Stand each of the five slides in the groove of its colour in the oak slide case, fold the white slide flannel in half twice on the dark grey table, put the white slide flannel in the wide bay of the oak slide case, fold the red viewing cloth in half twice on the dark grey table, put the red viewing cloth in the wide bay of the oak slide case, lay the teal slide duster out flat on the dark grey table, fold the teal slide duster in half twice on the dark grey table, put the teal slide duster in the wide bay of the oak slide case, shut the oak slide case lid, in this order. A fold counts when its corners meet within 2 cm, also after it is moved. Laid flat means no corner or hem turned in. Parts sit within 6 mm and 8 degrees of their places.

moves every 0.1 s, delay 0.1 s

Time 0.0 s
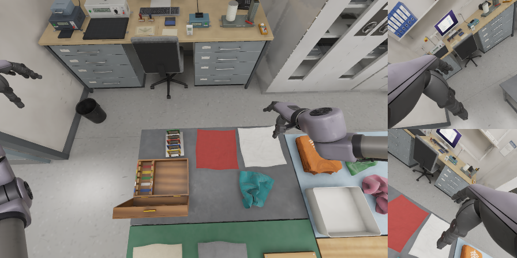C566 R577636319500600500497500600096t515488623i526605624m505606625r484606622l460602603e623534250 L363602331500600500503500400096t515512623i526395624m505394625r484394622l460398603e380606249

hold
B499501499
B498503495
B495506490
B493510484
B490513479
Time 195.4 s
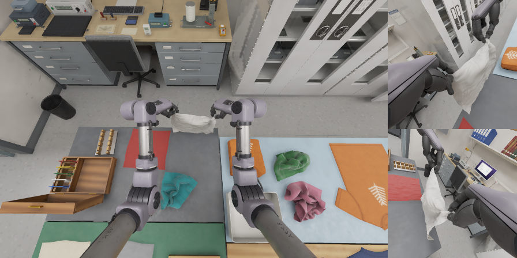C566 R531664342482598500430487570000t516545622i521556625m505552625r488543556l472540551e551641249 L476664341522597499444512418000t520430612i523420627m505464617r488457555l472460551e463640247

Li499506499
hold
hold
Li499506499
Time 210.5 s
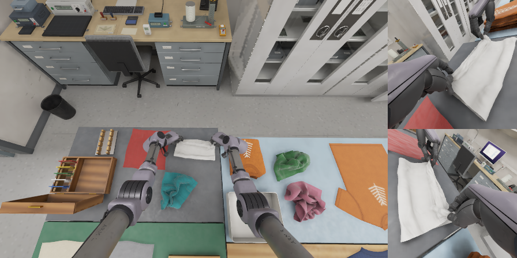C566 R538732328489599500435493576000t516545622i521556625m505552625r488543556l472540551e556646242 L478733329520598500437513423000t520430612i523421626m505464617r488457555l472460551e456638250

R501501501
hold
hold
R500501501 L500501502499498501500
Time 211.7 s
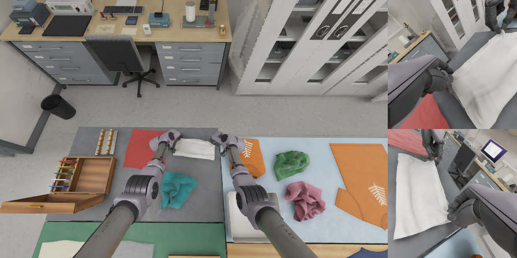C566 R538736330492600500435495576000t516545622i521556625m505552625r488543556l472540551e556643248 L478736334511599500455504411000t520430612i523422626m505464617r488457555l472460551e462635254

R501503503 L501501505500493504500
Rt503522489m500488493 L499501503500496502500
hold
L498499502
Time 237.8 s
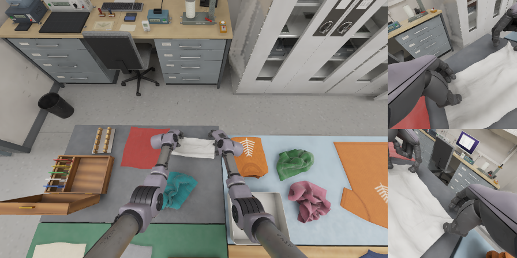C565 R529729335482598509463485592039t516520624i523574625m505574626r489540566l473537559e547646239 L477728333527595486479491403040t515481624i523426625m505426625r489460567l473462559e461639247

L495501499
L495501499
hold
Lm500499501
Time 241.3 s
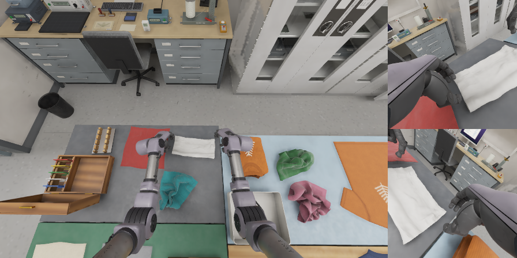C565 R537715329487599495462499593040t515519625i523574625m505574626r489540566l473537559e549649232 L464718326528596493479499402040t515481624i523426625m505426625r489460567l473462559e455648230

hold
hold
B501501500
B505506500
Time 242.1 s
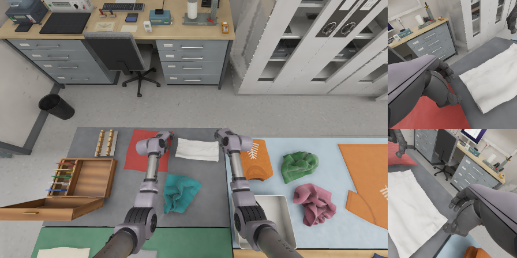C565 R538715331487599495464500593040t515519625i523574625m505574626r489540566l473537559e549649233 L464718330528596493478499403040t515481624i523426625m505426625r489460567l473462559e455648232

B535547497
B534545497
B530538497
B523529498
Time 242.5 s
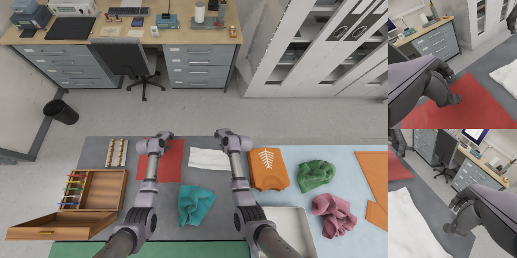C566 R535716331487599495463500593040t515519625i523574625m505574626r489540566l473537559e548650232 L462719328528596493478499402040t515481624i523426625m505426625r489460567l473462559e455649230

B514518499
hold
hold
hold
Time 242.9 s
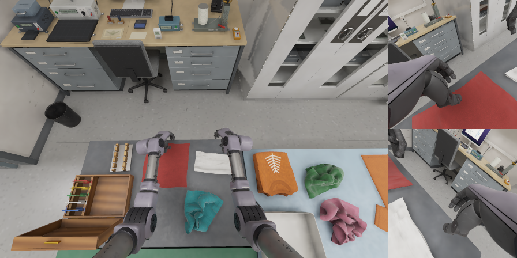C565 R540717332487599495463500593040t515519625i523574625m505574626r489540566l473537559e551650235 L467719329528596493479499402040t515481624i523426625m505426625r489460567l473462559e458649233

hold
hold
hold
R499500496500497500500i500501500
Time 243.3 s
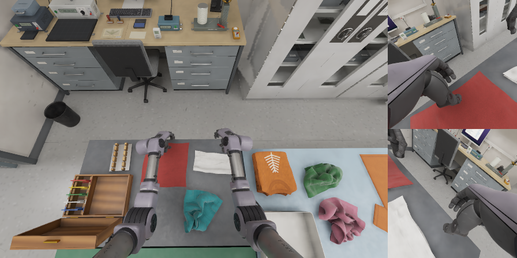C566 R537719330487599495463500593040t515519625i523574625m505574626r489540566l473537559e547653233 L464722328528596493478499402040t515481624i523426625m505426625r489460567l473462559e454652232

R498500493501493500500t500499500i500502500m500502500
R498500491501491499500
R498501490501490499500
R498501490501488499500
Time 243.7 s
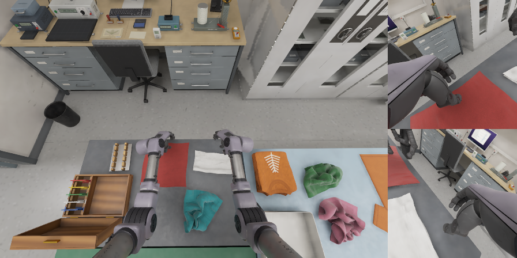C566 R536719327488599495454499589043t515518625i523576625m505576626r489540566l473537559e548653231 L464722328528596493478499402040t515481624i523426625m505426625r489460567l473462559e454652232

R498501489501488499500
R497500488502487499500
R497501487502486500500
R497502487501486500500
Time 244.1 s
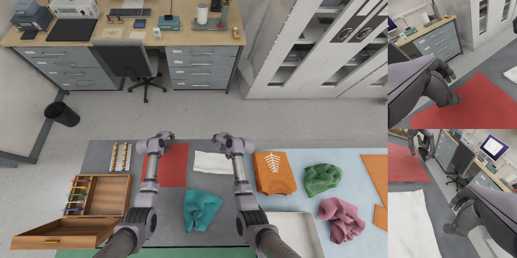C566 R535720322491599495438498579043t515518625i523576625m505576626r489540566l473537559e549654229 L464722328528596493478499402040t515481624i523426625m505426625r489460567l473462559e454652232

R497502488501486499500
R497502488502485499500
R497502487502485499500
R498502486501484499500
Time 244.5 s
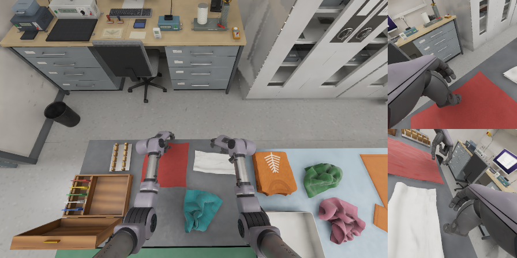C566 R534720316493600496422497563043t515518625i523576625m505576626r489540566l473537559e550654228 L464722328528596493478499402040t515481624i523426625m505426625r489460567l473462559e454652232

R498503487501484499500
R498503488502484499500
R498503488501485499500
R498504487501484499500
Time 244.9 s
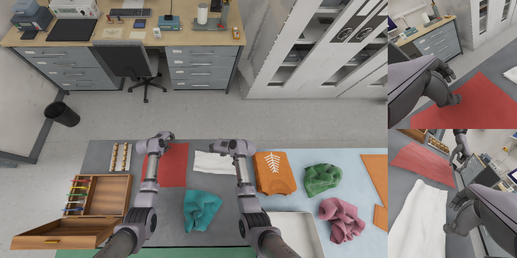C566 R533722311496600498410497543043t515518625i523576625m505576626r489540566l473537559e551654227 L464722328528596493478499402040t515481624i523426625m505426625r489460567l473462559e454652232

R498505487502484499500
R498506487502485499500
R498507486501486499500
R498508488501488499500
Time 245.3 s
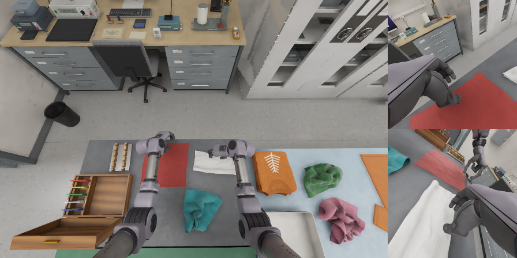C566 R533724305498600499402498521043t515518625i523576625m505576626r489540566l473537559e551654227 L464722328528596493478499402040t515481624i523426625m505426625r489460567l473462559e454652232

R499509490501491499500
R499509493500495500500
R500509496
R500509499
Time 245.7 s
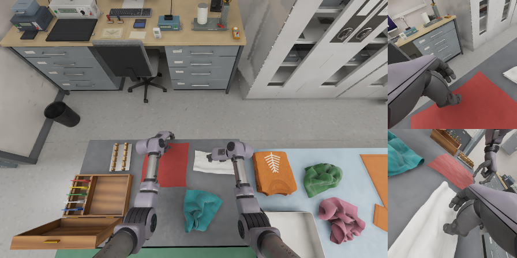C566 R532728301498600500400498510043t515518625i523576625m505576626r489540566l473537559e550654227 L464722328528596493478499402040t515481624i523426625m505426625r489460567l473462559e454652232

R500509499
R500508500
R500507500
R500506500
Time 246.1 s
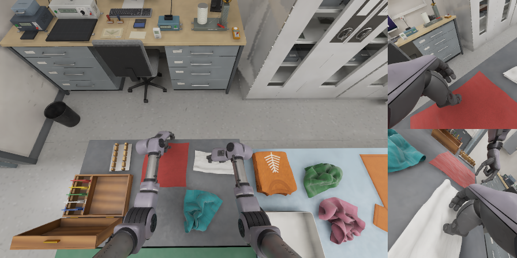C566 R532731301498600500401498510043t515518625i523576625m505576626r489540566l473537559e551654228 L464722328528596493478499402040t515481624i523426625m505426625r489460567l473462559e454652232

R500504500
R500502501
R500502501
R500503500
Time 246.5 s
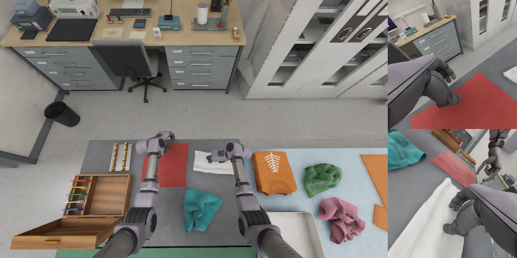C566 R532733301498600500401498510043t515518625i523576625m505576626r489540566l473537559e551654229 L464722328528596493478499402040t515481624i523426625m505426625r489460567l473462559e454652232

hold
R500502499
Rt501499500
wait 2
Rt500504500i500496500m500496500
Rt500505500i500495500m500495500
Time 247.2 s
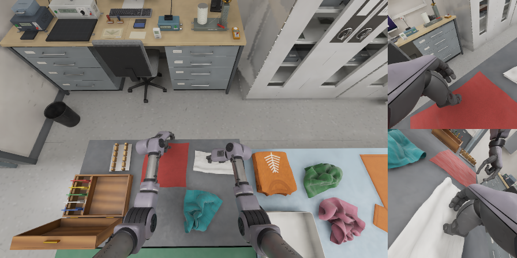C566 R532733301499600500401499510043t515518624i523576625m505576626r489540566l473537559e551654229 L464722328528596493478499402040t515481624i523426625m505426625r489460567l473462559e454652232

Ri500495500m500495500
Rt500505500i500495500m500494500
Ri500495500m500495500
Rt500505500i500495500m500494500
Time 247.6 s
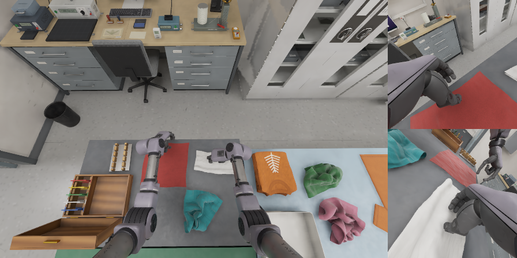C566 R532733301499600500401499510032t515522624i522569625m505569626r489540566l473537559e551654229 L464722328528596493478499402040t515481624i523426625m505426625r489460567l473462559e454652232

Rt500505500i499495500m500494500
Rt500505500i499495500m500494500
Rt500505500i499494500m500494500
Rt501506500i499494500m500494500
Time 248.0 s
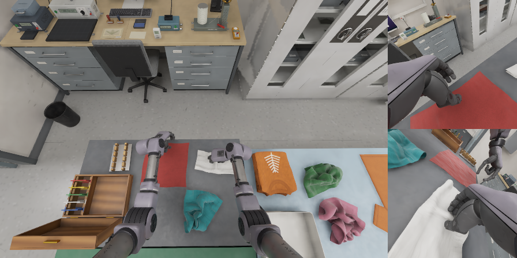C566 R532733301499600500401499510021t514526625i522563626m505562626r489540566l473537559e551654229 L464722328528596493478499402040t515481624i523426625m505426625r489460567l473462559e454652232

Rt501506500i499494500m500494500
Rt500506500i499494500m500494500
Rt500506500i499494500m500494500
Rt500506500i499493500m500494500
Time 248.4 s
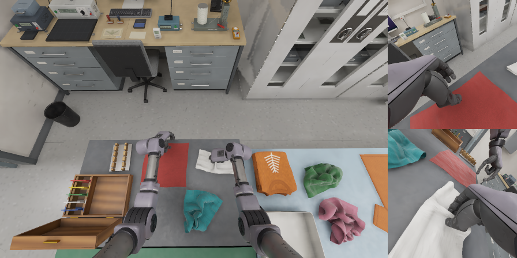C566 R532733301499600500401499510007t515533625i521555626m505554626r489540566l473537559e551654229 L464722328528596493478499402040t515481624i523426625m505426625r489460567l473462559e454652232

R500502499t500506500i499493499m500494500
Rt500507499m500495499
Rt501509497i500494498m500496497
Rt502521493i499488496m500490495r500501498l500501498
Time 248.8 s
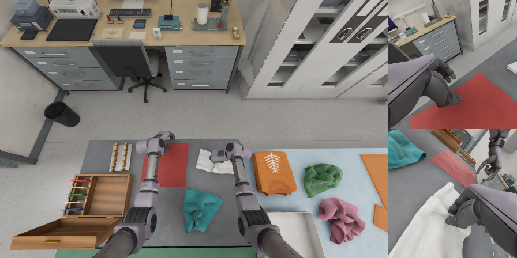C566 R532733301498600500401498510001t514535626i521551626m505550627r489540566l473537559e551654229 L464722328528596493478499402040t515481624i523426625m505426625r489460567l473462559e454652232

Rt504530488i499483493m500485492r500500497l500500497
Rt504533486i499483492m500484491r500500497
Rr500500497l500500498
Rr500500497l500500498
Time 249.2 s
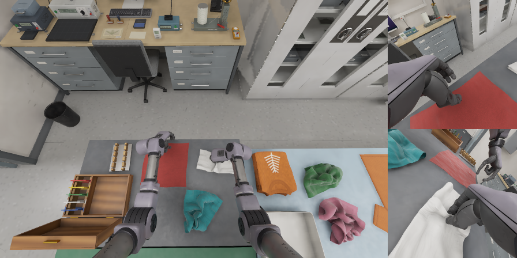C566 R532733301498600500401498510000t514535625i521550625m505550626r489540562l473537556e551654229 L464722328528596493478499402040t515481624i523426625m505426625r489460567l473462559e454652232

Rr500500497l500500498
Rr500501497l500501498
Rr500501497l500501498
Rl500501498
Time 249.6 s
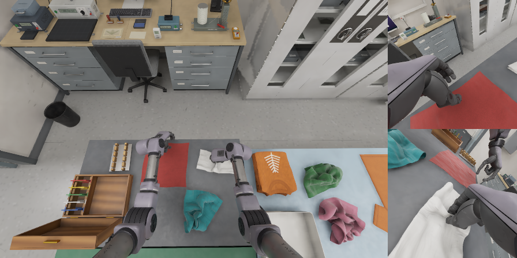C566 R532733301498600500401498510000t514535625i521550626m505550626r488541558l473538554e551654229 L464722328528596493478499402040t515481624i523426625m505426625r489460567l473462559e454652232

Rr500501498l500501498
hold
Rr500501499l500501499
Rr500501499l500501499
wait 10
R501496499
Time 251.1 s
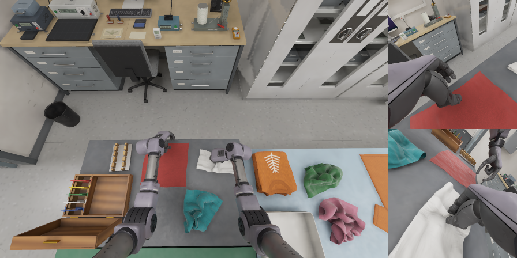C566 R532733301498600500401498510000t514535625i521550626m505550626r488543555l472540551e551654229 L464722328528596493478499402040t515481624i523426625m505426625r489460567l473462559e454652232

R501490499500500502500
R501484499500500503500
R502480500500500503500
R501479500500500503500
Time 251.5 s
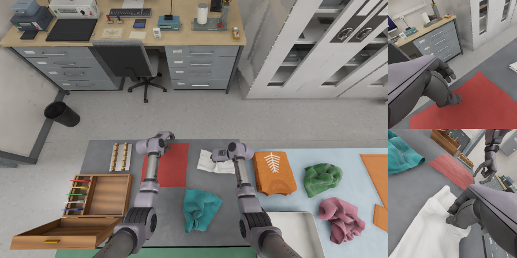C566 R533728301496600500401496510000t514535625i521550625m505550626r488543555l472540551e552654227 L464722328528596493478499402040t515481624i523426625m505426625r489460567l473462559e454652232

R499478500500500504500
R497476501500500504500
R496475501500500504500
R494475500500500504500
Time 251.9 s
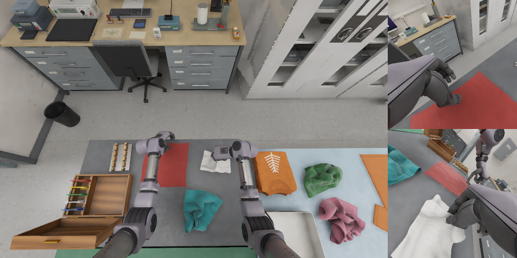C566 R532718301490600501401490510000t514536625i521550625m505550626r488543555l472540551e553655224 L464722328528596493478499402040t515481624i523426625m505426625r489460567l473462559e454652232

R493475500500500505500
R491476500501500505500
R490477501501500504500
R489480500500500504500
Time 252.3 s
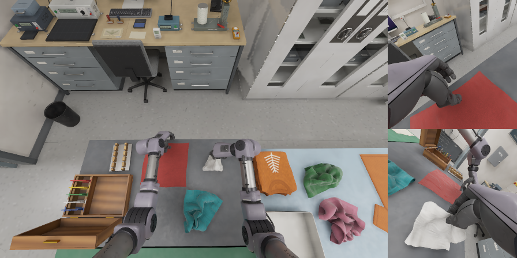C566 R528707301484599502402484510000t514536625i521550625m505550626r488543555l472540551e554655222 L464722328528596493478499402040t515481624i523426625m505426625r489460567l473462559e454652232

R487482501500499504500
R486483501500499504500
R486484501500500504500
R488487500500500503500
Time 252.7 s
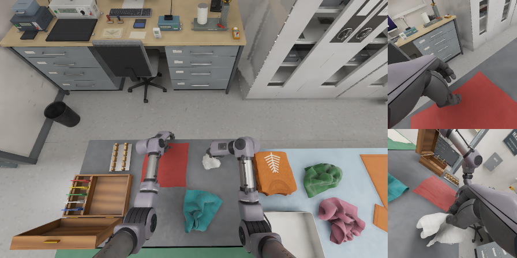C566 R522699302478598502403478509000t514536625i521550625m505550626r488543555l472540551e551655222 L464722328528596493478499402040t515481624i523426625m505426625r489460567l473462559e454652232

R489490500500500502500
R493494501
hold
hold
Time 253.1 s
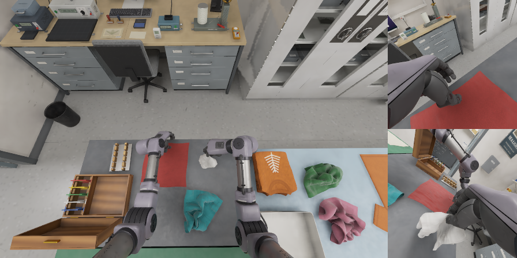C566 R518695302476597502403476509000t514536625i521550625m505550626r488543555l472540551e548655222 L464722328528596493478499402040t515481624i523426625m505426625r489460567l473462559e454652232

hold
hold
hold
hold
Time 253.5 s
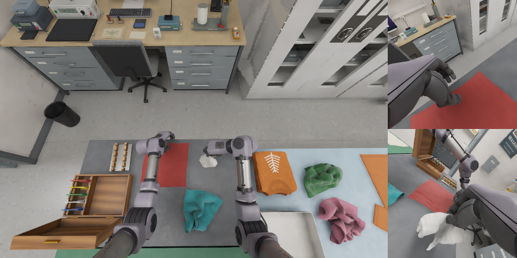C566 R518695302476597502403476509000t514536625i521550625m505550626r488543555l472540551e548655222 L464722328528596493478499402040t515481624i523426625m505426625r489460567l473462559e454652232

hold
hold
hold
hold
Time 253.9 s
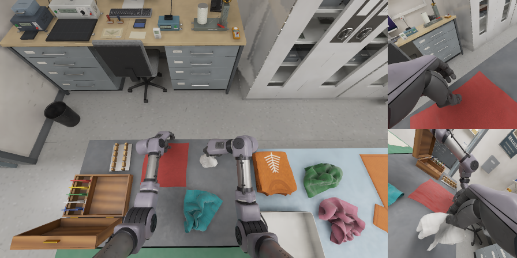C566 R519695302476597502403476509000t514536625i521550625m505550626r488543555l472540551e548655222 L464722328528596493478499402040t515481624i523426625m505426625r489460567l473462559e454652232

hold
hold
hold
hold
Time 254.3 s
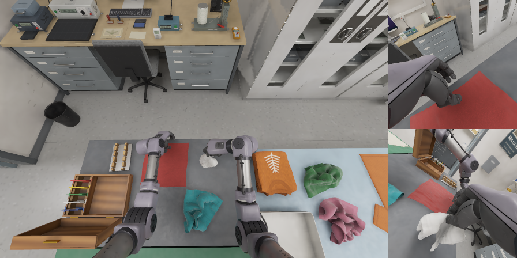C566 R519695302476597502403476509000t514536625i521550625m505550626r488543555l472540551e548655222 L464722328528596493478499402040t515481624i523426625m505426625r489460567l473462559e454652232

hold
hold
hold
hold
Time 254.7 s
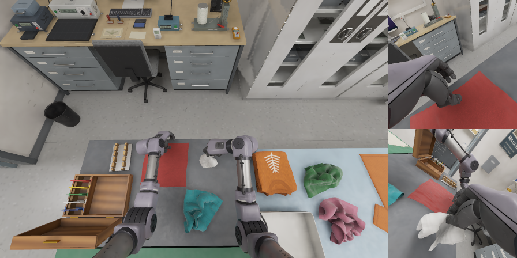C566 R519695302476597502403476509000t514536625i521550625m505550626r488543555l472540551e548655222 L464722328528596493478499402040t515481624i523426625m505426625r489460567l473462559e454652232

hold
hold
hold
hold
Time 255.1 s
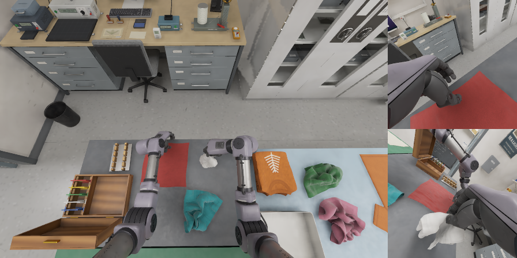C566 R519695302476597502403476509000t514536625i521550625m505550626r488543555l472540551e548655222 L464722328528596493478499402040t515481624i523426625m505426625r489460567l473462559e454652232

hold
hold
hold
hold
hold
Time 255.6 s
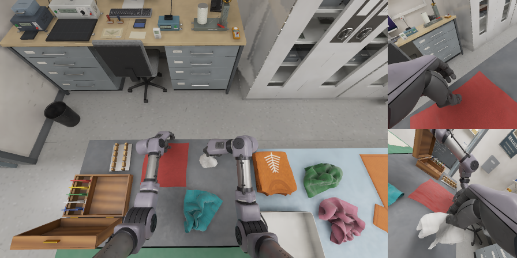C566 R519695302476597502403476509000t514536625i521550625m505550626r488543555l472540551e548655222 L464722328528596493478499402040t515481624i523426625m505426625r489460567l473462559e454652232

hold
R505499498499504499500
R511499496498508498500
R515499495498510498500
R516499495498511497500
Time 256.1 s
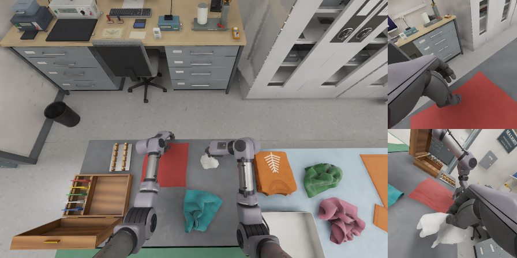C566 R522695301478598502404478517000t514536625i521550625m505550626r488543555l472540551e549655220 L464722328528596493478499402040t515481624i523426625m505426625r489460567l473462559e454652232

R517499494497512496500
R518499492497513496500
R520499491497514496500
R519500490497514496500
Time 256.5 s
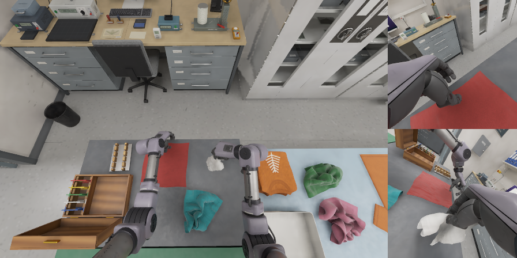C566 R530695298484599502408484536000t514536625i521550625m505550626r488543555l472540551e553656213 L464722328528596493478499402040t515481624i523426625m505426625r489460567l473462559e454652232

R519500490497515495500
R519500490497515495500
R519500489496516495500
R519500488496516495500
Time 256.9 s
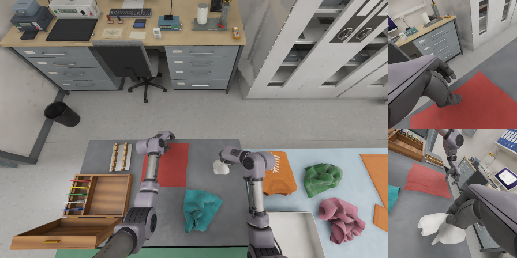C566 R538695293491600500418492556000t514535625i521550625m505550626r488543555l472540551e556656204 L464722328528596493478499402040t515481624i523426625m505426625r489460567l473462559e454652232

R519501487497516495500
R518501486497515495500
R517501485496515495500
R516502485496515496500
